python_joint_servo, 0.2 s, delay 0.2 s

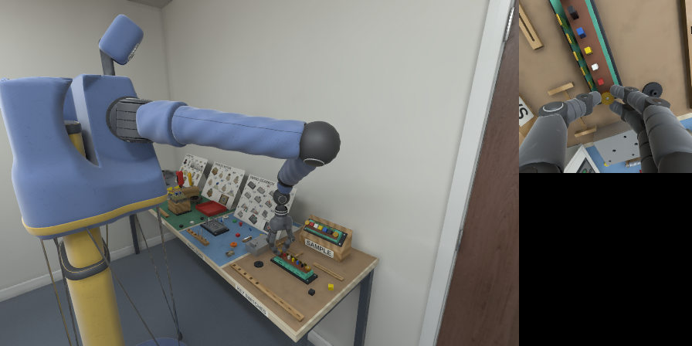R joints 83 61 -116 115 -62 -16 -15, 575 -398 64, 0 0 -100, -91 41 0, 14, tips 0 -19 176, 15 17 178, -15 18 178. Torso joints 912. Base. Camera -179 -1102 720, 64 72 -26, 75 -67 -1
arm.servo_j([1.450, 1.067, -2.020, 2.002, -1.081, -0.279, -0.264])
arm.gripper.move(0.014)
arm.move_thumb(0.000, -0.019, 0.176)
arm.move_index(0.015, 0.017, 0.178)
arm.move_middle(-0.015, 0.018, 0.178)
torso.move(0.912)
base.move(0.000, 0.000, 0.000)

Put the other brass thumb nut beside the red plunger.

arm.servo_j([1.435, 1.069, -2.004, 2.002, -1.087, -0.286, 0.025])
arm.gripper.move(0.000)
arm.move_thumb(0.000, -0.012, 0.174)
arm.move_index(0.015, 0.012, 0.176)
arm.move_middle(-0.015, 0.012, 0.177)
